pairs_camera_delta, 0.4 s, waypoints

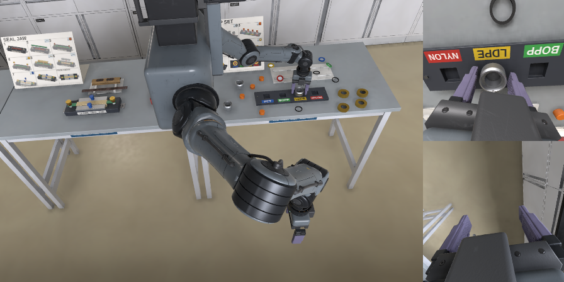R 266 272 1060, 6 64 77, 2 77 -64, 94. L 478 -272 1784, 6 63 77, -98 -12 18, 59. Base. Camera 1265, -6 -64 -77

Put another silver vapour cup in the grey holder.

R: position x=+0 y=+0 z=+0 | L: position x=-6 y=-18 z=-25 rotation rx=-0.2 ry=-0.3 rz=-0.6 | base forward=+0 left=+0 turn_left=+0.0
